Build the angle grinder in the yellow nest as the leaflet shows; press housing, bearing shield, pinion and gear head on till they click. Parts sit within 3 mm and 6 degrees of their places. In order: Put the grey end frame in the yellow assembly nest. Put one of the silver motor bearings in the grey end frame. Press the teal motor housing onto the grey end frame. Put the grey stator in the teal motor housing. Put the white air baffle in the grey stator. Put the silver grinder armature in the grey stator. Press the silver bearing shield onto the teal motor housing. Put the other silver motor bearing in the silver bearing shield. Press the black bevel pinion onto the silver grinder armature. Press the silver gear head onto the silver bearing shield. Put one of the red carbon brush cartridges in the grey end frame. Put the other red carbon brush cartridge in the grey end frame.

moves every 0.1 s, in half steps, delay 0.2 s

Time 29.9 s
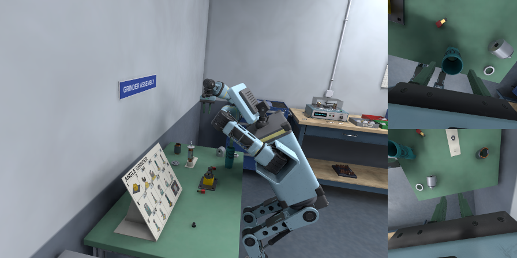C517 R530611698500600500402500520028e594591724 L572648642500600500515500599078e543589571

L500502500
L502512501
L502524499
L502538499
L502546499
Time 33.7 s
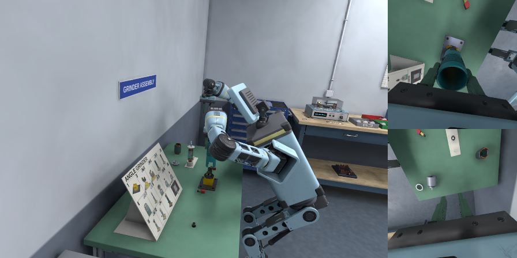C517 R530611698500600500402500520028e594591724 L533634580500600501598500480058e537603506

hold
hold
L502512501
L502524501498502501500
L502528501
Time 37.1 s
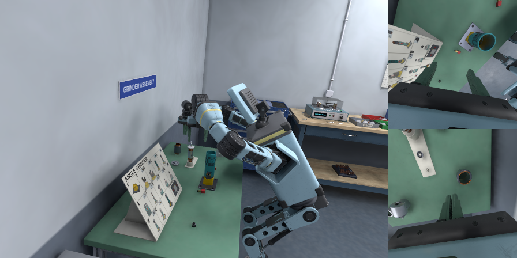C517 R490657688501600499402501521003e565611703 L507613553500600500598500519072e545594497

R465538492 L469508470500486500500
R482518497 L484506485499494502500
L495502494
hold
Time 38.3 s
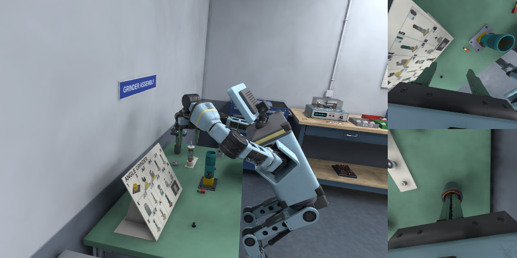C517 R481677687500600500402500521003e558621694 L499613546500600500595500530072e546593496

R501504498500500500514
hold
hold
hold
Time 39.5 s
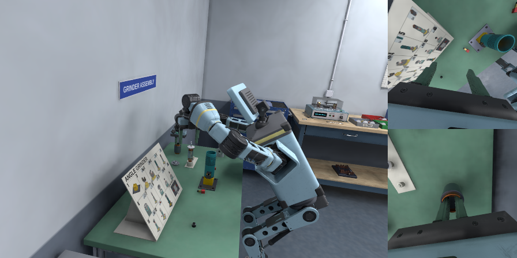C517 R481676687500600500402500521014e558622694 L499613546500600500595500530072e546593496

R534414448500534500500
R543412433500542500500
R547412426498546499500e517440507
R549410427498548499500
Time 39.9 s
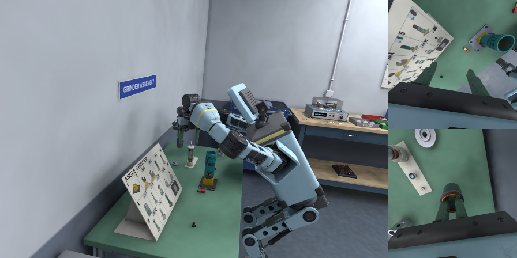C517 R487660678500600501408499539014e561613696 L499613546500600500595500530072e546593496

R549410427500548500500
R547412424501548498500
R548412422499548498500
R548414422498548499500
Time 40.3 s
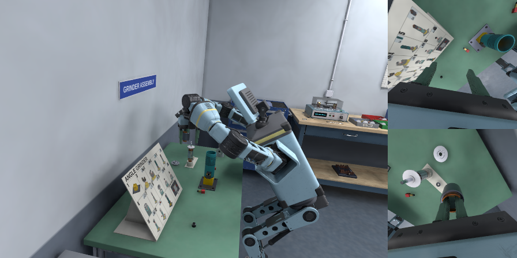C517 R498639661500600501431499572014e565598696 L499613546500600500595500530072e546593496

R551420419500550500500
R554428416500550500500
R559442407500552500500
R562458404500552500500e514454458
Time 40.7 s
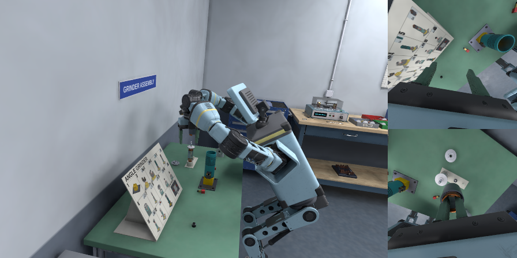C517 R509622643500600500461500592014e567588689 L499613546500600500595500530072e546593496

R563476400500550500500e515458456
R563492400498550499500
R559502407498544499500
R550506421500538500500
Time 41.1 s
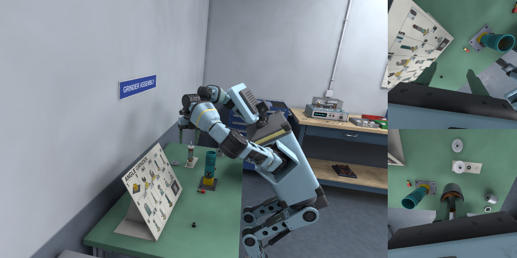C517 R521616625500600501493499600014e570581682 L499613546500600500595500530072e546593496

R536504442500528500500e498494470
R521502464500518500500e491508483
R509500484
hold
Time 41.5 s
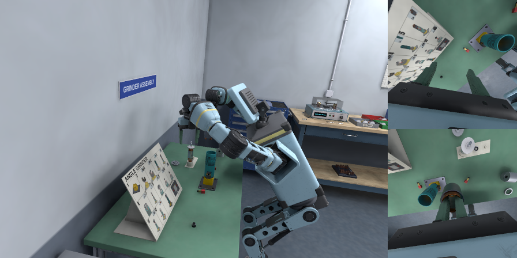C517 R531617609500600501518500598014e571577674 L499613546500600500595500530072e546593496

hold
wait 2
B499501500
B499503500
B499505500
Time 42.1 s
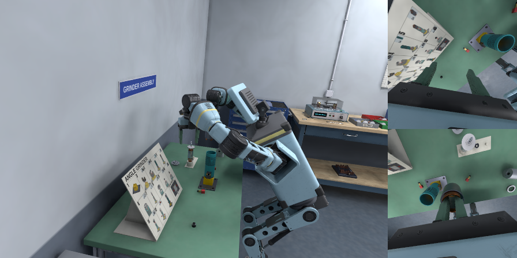C517 R531618608500600500520500598014e570578673 L499613546500600500595500530072e546593496

R501498498 B498506500
B498507500
B498508500
B497509500
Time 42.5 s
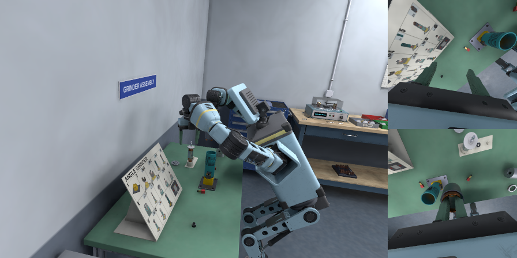C517 R531618606500600500520500598014e570578671 L499613544500600500595500530072e546593494

B497509500
B497510500
B497510500
B497510500
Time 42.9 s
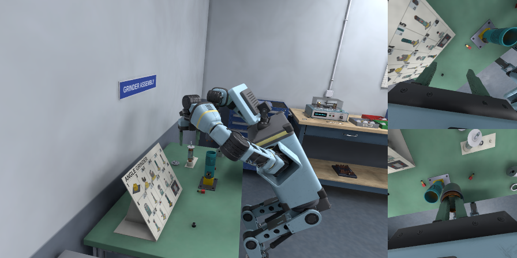C517 R532618602500600500520500598014e570578668 L500613540500600500595500530072e547593491

B498509500
B498508500
B498508500
B498507500
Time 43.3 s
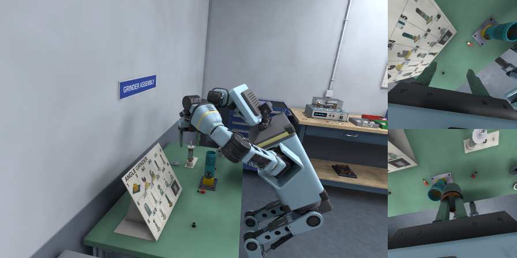C517 R532618597500600500520500598014e570578662 L500613535500600500595500530072e547593485

B498505500
B499504500
hold
B499502500
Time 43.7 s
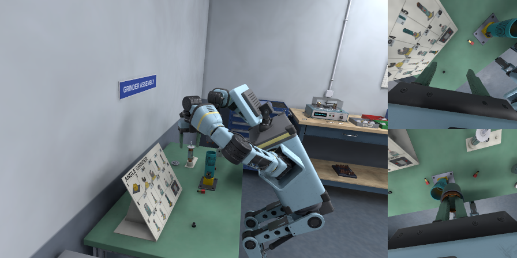C517 R532618595500600500520500598014e571578660 L500613533500600500595500530072e547593483

B498505500
B496513500
B494521500
B493526500
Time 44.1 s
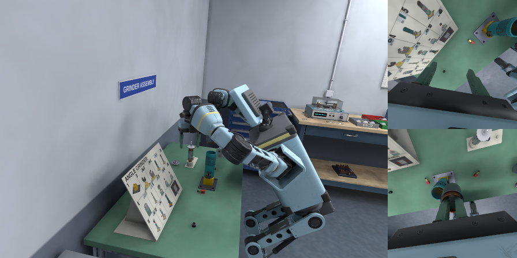C517 R532618594500600500520500598014e571578659 L501613532500600500595500530072e547593482

B492527500
B493525500
B495518500
B497509500
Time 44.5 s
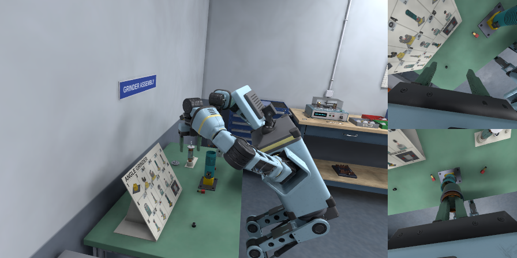C517 R533618580500600501520500598014e572578645 L501613518500600500595500530072e548593469

hold
hold
hold
hold
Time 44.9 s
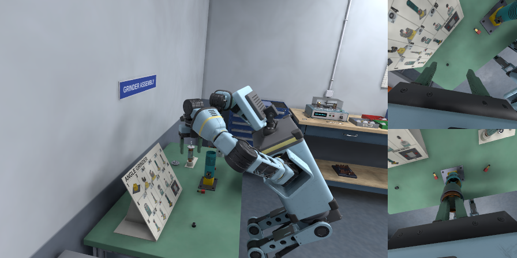C517 R534618578500600500520500598014e572578643 L502613516500600500595500530072e548593466

hold
hold
hold
R499510502
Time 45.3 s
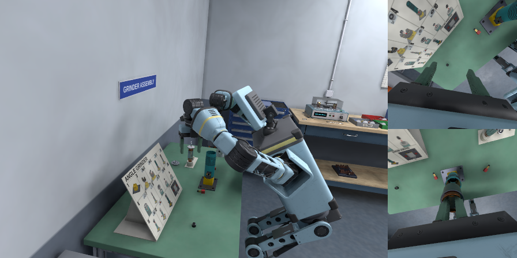C517 R534618578500600500520500598014e572578643 L502613516500600500595500530072e548593466

R499518502
R501520504500502500500
R499516504
R499510502
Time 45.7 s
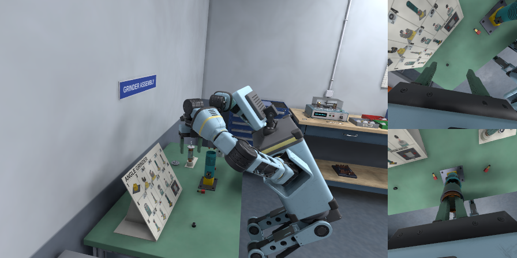C517 R534621579500600500521500598014e571579644 L502613516500600500595500530072e548593466

hold
hold
hold
R499510502
R499522502502502501500
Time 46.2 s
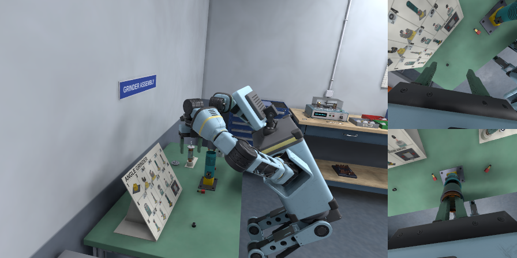C517 R534623579500600500521500598014e571580645 L502613516500600500595500530072e548593466

R499528502
R500528500
R500540500
R500552500
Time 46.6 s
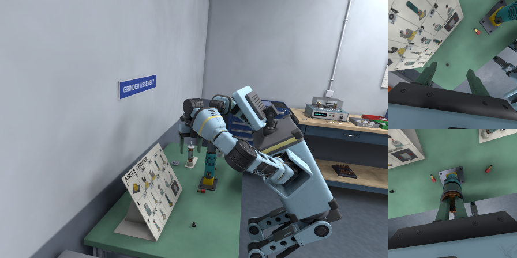C517 R533628579499600501522499598014e570581646 L502613516500600500595500530072e548593466

R500560500
R500560500
R500558500
R498554499
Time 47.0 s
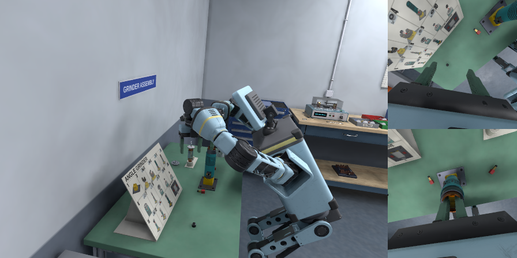C517 R534641579500600501522499598014e567587648 L502613516500600500595500530072e548593466

R500542500
R500528500
R500520500
R500516500
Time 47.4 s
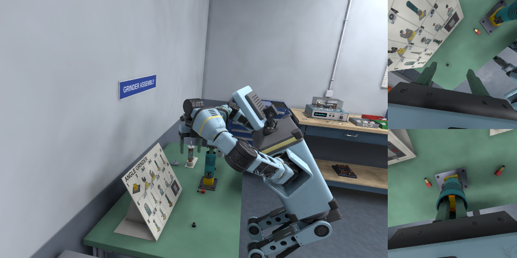C517 R534650579500600501522499598014e565590649 L502613516500600500595500530072e548593466

R500510500
hold
hold
R500500500
R500498500500500500493
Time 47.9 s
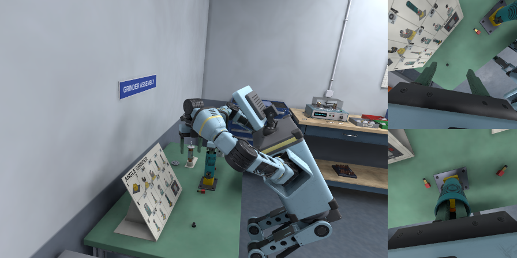C517 R534653579500600501522499598014e564592649 L502613516500600500595500530072e548593466

hold
hold
hold
R500496500
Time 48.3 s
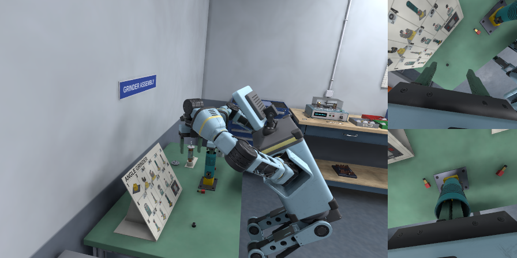C517 R534653579500600501522499598004e564592649 L502613516500600500595500530072e548593466

R500478500e507484496
R500454500
R502428501
R505410506
R515422527e517482522
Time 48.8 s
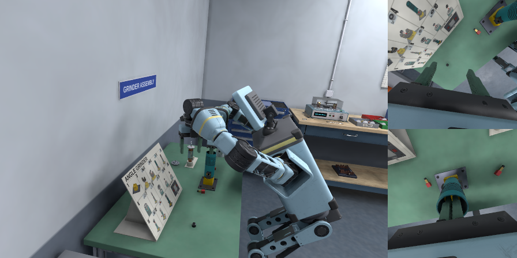C517 R534648579500600501522499598004e566589648 L502613516500600500595500530072e548593466

R528448552e516498553
R544474584
R554490606
R560510614
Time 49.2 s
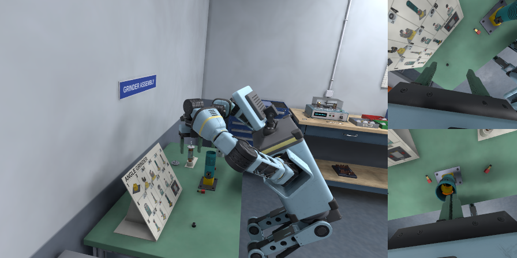C517 R537632585500600501522499598004e570585653 L502613516500600500595500530072e548593466

R561528612
R557544611e564534607
R556554608e571542600
R556560606e576550595
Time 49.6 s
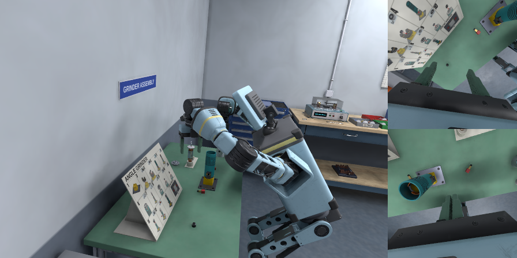C517 R549634608499600501522499598004e580588677 L502613516500600500595500530072e548593466

R555562604e584556589
R553562603e593560582
R555562604e602564572
R555562604
